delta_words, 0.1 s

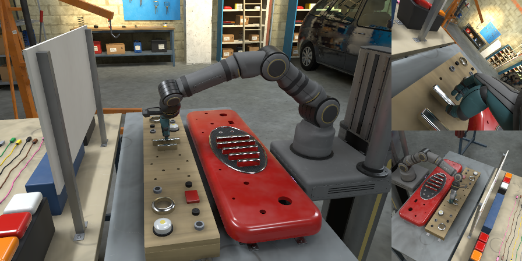R -106 433 928, 0 100 0, -17 0 99, 21, tips 12 23 104, 18 56 106, 3 56 106. Base. Camera 1374, 0 41 91, 100 0 0

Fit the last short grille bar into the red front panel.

R right 1 down 17 away 2 close 1t500500500i500500500m500500500 B500500500
